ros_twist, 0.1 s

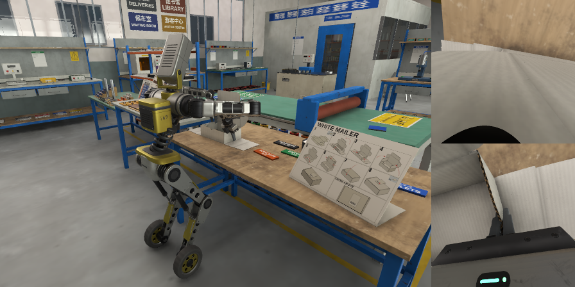R 447 -118 20, 40 -3 -92, -6 -100 1, 3. L 499 131 90, 18 -2 -98, -10 -100 0, 40. Base. Camera -740 -1174 576, 65 68 -35, 72 -70 -1

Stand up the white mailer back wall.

right_twist: {linear: {x: 0.000, y: 0.000, z: 0.000}, angular: {x: 0.00, y: 0.00, z: 0.00}}
right_gripper: {position: 0.000}
left_twist: {linear: {x: -0.042, y: 0.058, z: 0.062}, angular: {x: 0.03, y: 0.04, z: 0.04}}
left_gripper: {position: 0.040}
cmd_vel: {linear: {x: 0.000, y: 0.000}, angular: {z: 0.00}}
